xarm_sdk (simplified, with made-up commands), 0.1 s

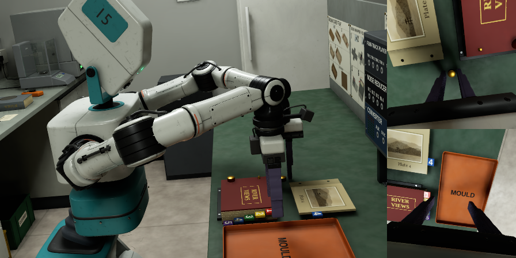R 504 -292 102, 1 0 -100, 2 -100 0, 96. L 551 54 19, 0 0 -100, -100 -1 0, 31. Camera 443 -1336 608, -10 95 -29, 99 7 -11
right.set_servo_cartesian([503.6, -291.7, 102.1, -179.8, -0.3, 0.9])
right.set_gripper_position(638)
left.set_servo_cartesian([550.8, 53.8, 18.9, 179.9, 0.0, -89.5])
left.set_gripper_position(206)

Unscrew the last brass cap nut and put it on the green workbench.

right.set_servo_cartesian([503.5, -291.7, 102.3, -179.8, -0.3, 0.9])
left.set_servo_cartesian([549.1, 52.5, 49.9, 179.9, 0.0, -97.0])
